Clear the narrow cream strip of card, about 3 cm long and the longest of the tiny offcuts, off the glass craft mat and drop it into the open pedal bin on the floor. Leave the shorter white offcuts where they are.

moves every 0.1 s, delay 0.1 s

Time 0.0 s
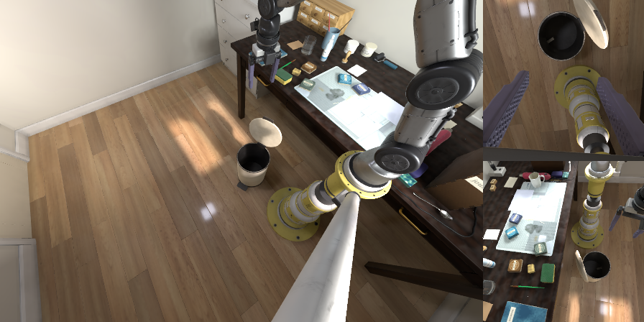C564 R521609388500600506594498535080e569517338

hold
R507501502502503501500
R519503506505509503500
R533506510508515505500
R544508513510519507500
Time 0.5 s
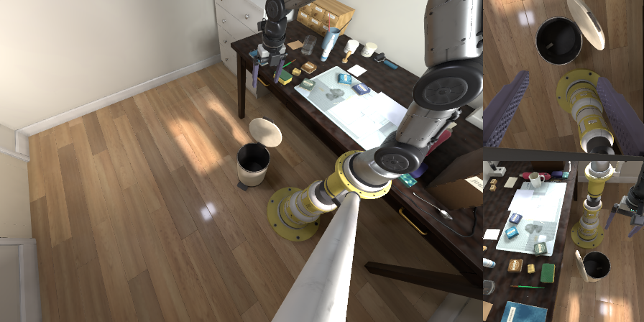C564 R527610390498599511597499526080e572515336

R550509513510521508500
R551510513509521508500
R551511513508520508500
R551511513507519508466
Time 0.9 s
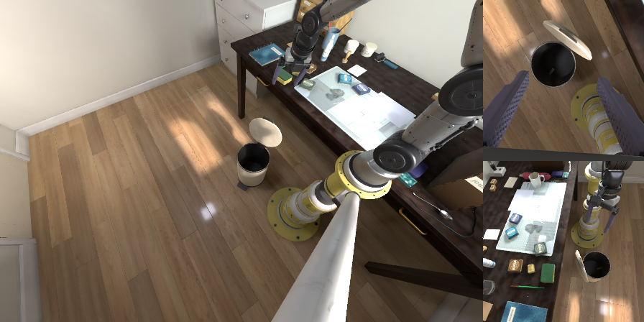C564 R549615396492596527599510495080e585510331

R550512512505518508500
R550513512504518508500
R551514512503517508500
R551515511503517508500
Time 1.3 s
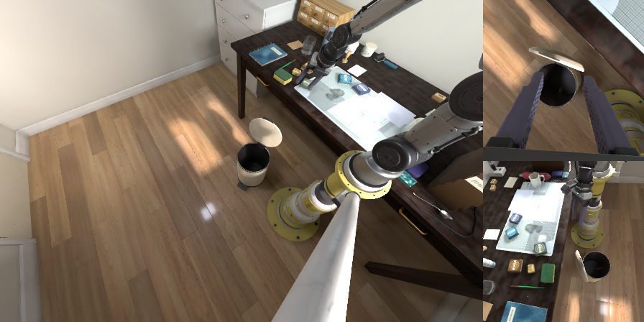C564 R571620401488592537592524469046e595510330

R550516511501517508500e519513504
R550518511498517507500e520520503
R550519510496518506500e519519509
R550521508493518505500
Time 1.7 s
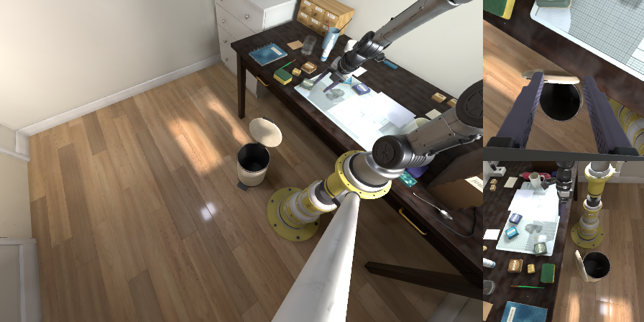C564 R594628406487591540577534446046e603515332

R549524508490519504500
R548526508487520503500
R544528507484521501500
R540530507482523499500
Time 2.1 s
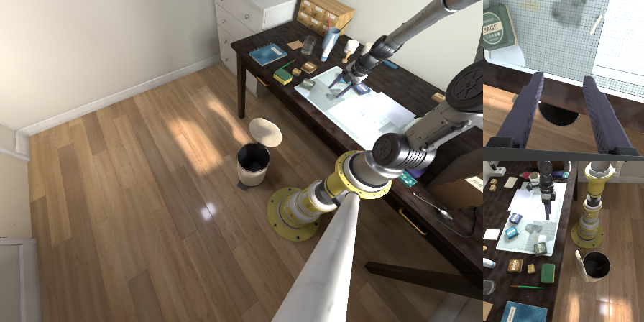C564 R615638410491596527555527421046e612521345

R532528506483521498500
R521523504486518497500
R511517502490513497500
R504512502494509498500
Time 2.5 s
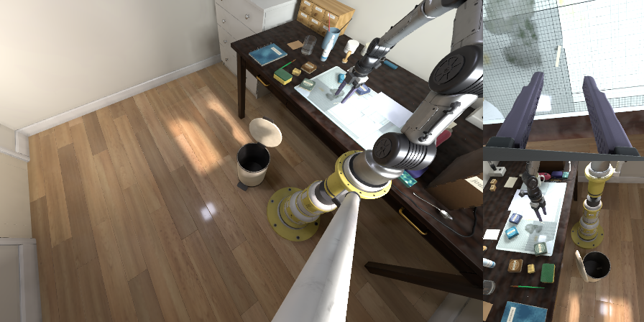C564 R627650412499600504529505405046e619531361

R501507501497505499500
hold
hold
R500500500500500500469
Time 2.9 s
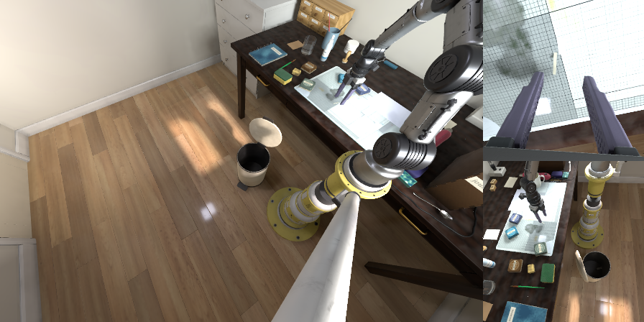C564 R628652413500600500524500403046e619535365

R500502501
R500504502
R500505502
R500505502
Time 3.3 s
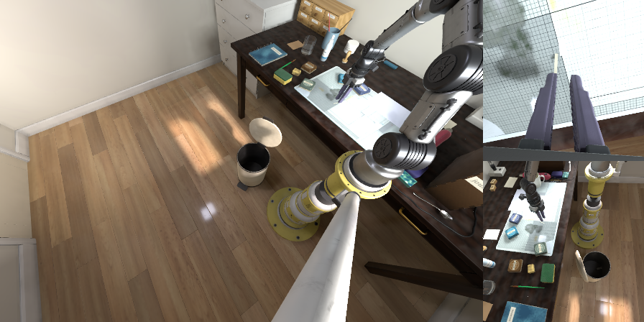C564 R628653413500600500524500403015e619536366

R500505503
R500505503
R500505502500499500500
R500505502
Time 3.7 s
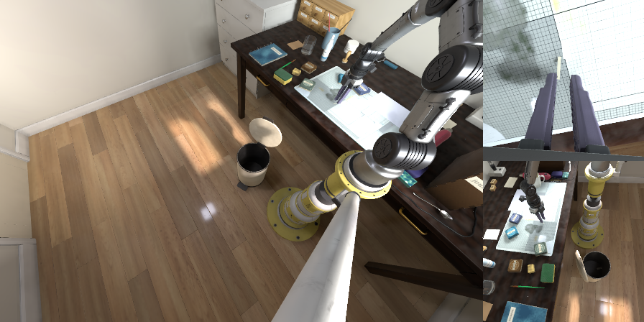C564 R628656414500600500524500403015e619537367

R500505503
R500504503
R501504503
R501505502
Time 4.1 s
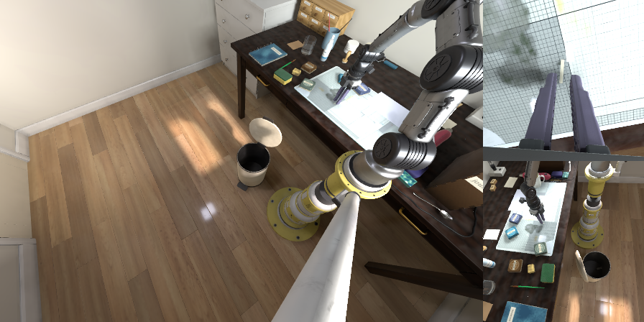C564 R628658415500600500524500403015e619539369

R500506501500499500500
R500506501
R500505500
R500505500
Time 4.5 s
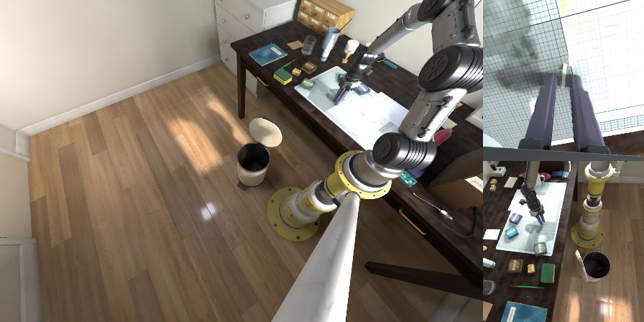C564 R628660416500600500525500403015e619541370

R500506500
R500500500
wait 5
R500501500
R500502500500500500485
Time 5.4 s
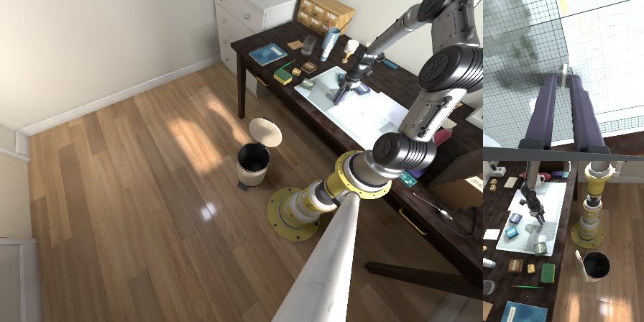C564 R628660416500600500525500403015e619541370

hold
hold
hold
hold
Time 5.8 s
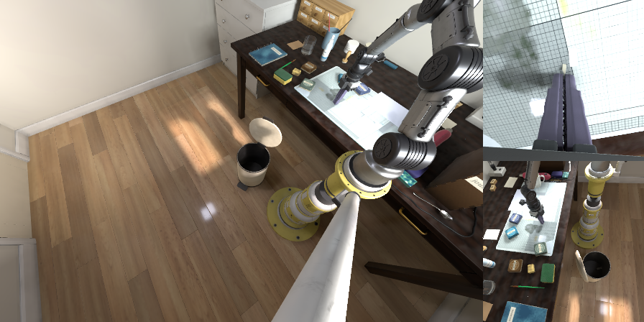C564 R628660416500600500525500403001e619541370

R500497499
R500490499
R500483499
R499481497
R499488497
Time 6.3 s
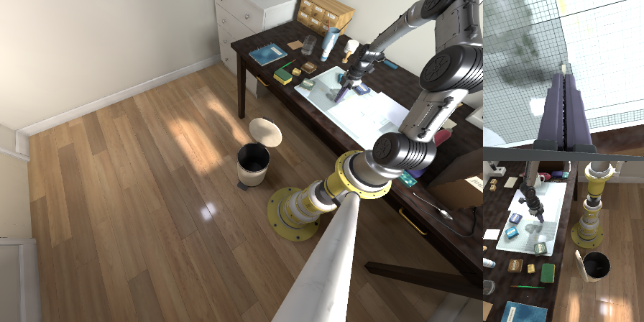C564 R628656416500600500525500403001e619539368

R500496499
hold
hold
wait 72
R492496500502501499500
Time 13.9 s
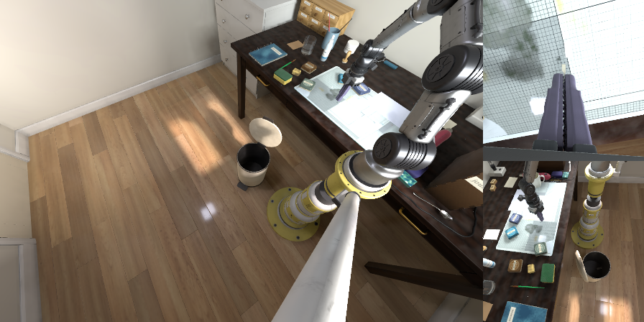C564 R628653415500600500525500403001e619536367

R483492499505502498500
R473488498508503497500
R465485498510503497500
R457485498511504497500
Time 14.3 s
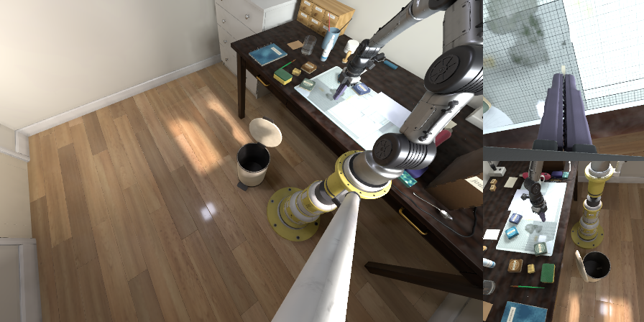C564 R621650414503600507523506403001e613532363

R452487497512504498500
R449490497512504500500
R448494496511504501500
R448501496510504503500
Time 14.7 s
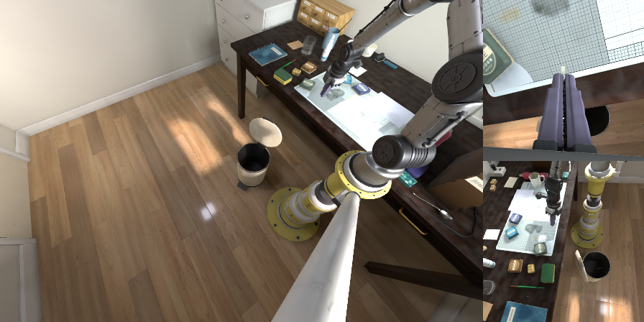C564 R600644413507597525518523404001e601526353

R448507497509504505500
R449514496507503506500
R451520496505502506500
R454526496504501506500
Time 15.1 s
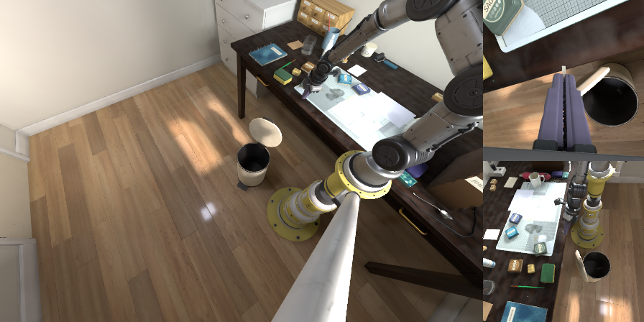C564 R577647411504593537512537408001e590531346

R457530496503501506500
R460534495502501505500
R462537495501500505500
R465539494500499504500
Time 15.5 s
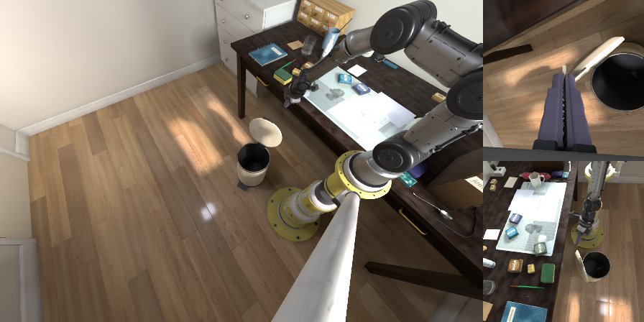C564 R558660410497591542507542409001e582545345

R468541494499499503500
R471544493499499503500
R474545492499499503500
R477546492499498502500
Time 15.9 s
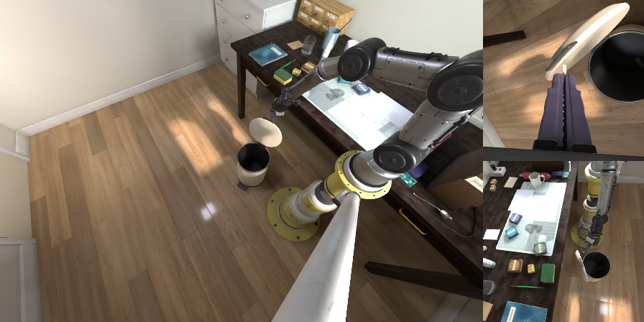C564 R543679407492591541506541409001e573563346

R479547492498498501500
R481548491498498501500
R483548490498498501500
R485549489498498500500
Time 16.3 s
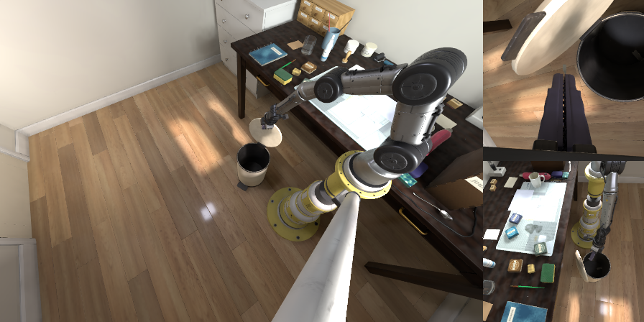C564 R534700403490592538508539408001e566582348

R486549489499498500500
R488550488499497500500
R489550488499497500500
R490550488499497500500
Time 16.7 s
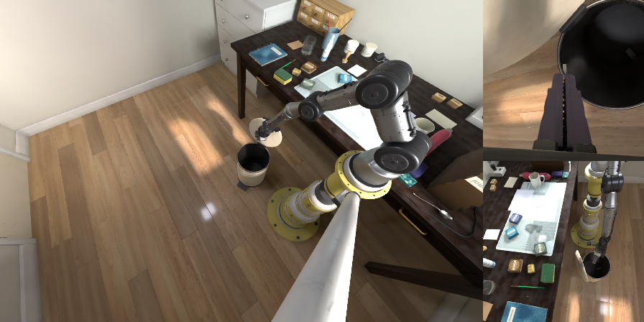C564 R527722398489593535511536407001e561602348

R491550488499497499500
R492551488499496499500
R493550488499496499500e491544499
R495543489499496500500e493538499
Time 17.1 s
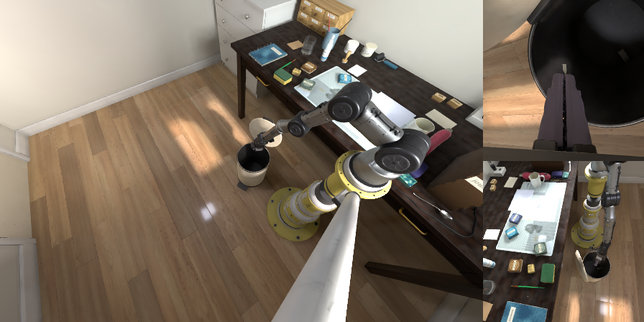C564 R523745393489594533516534407001e557623347

R496535491500496500500
R497526494501497499500
R498517497501498500500
R499508499
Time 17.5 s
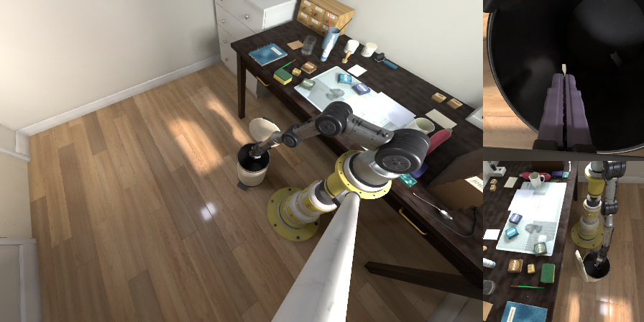C564 R521761389489594532522534408001e555638345

R500503499500499500500
hold
hold
R500499500500500500524
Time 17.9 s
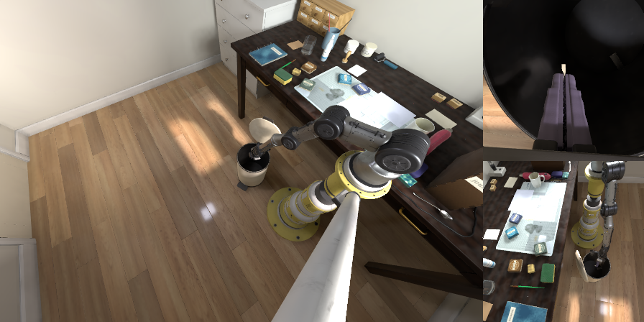C564 R521763388488594532523534409001e556641345

hold
hold
hold
R500499501500500500540
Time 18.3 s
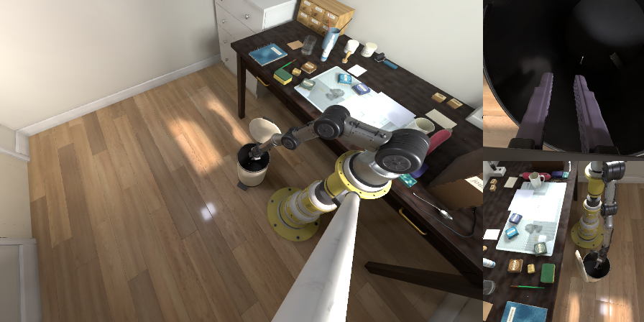C564 R521763388488594532523534409025e556640345

R502491502499501500500
R504481503499503501500
R505468507500504501500
R506458510500504501500
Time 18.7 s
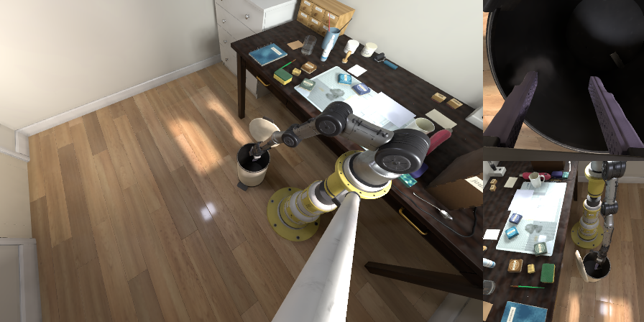C564 R522759389488594531521533408065e556636346

R507453511500504501500
R508454510501504500500
R506463509501503500500
R505474507
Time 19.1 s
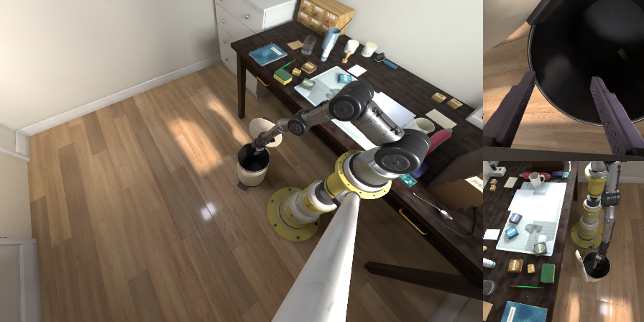C564 R525739393488594533515535407065e558617348

R503487504500501500500
R500496501
hold
hold
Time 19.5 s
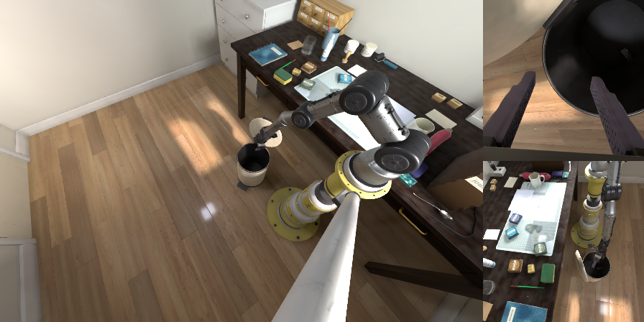C564 R526732395488593534513535407065e559610348

hold
hold
hold
hold
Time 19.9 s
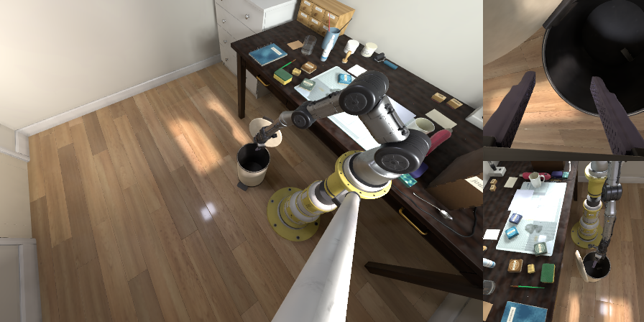C564 R526732395489593534513535407065e559610348

hold
hold
hold
hold
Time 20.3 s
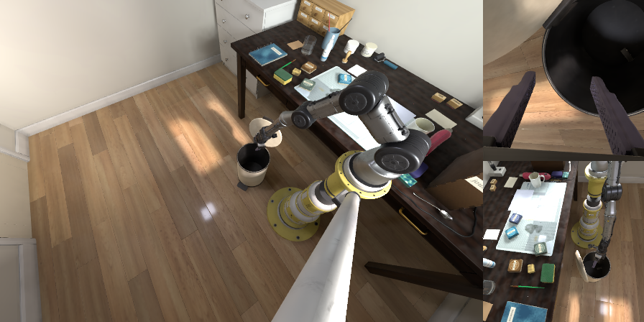C564 R526732395489593534513535407065e559610348

done
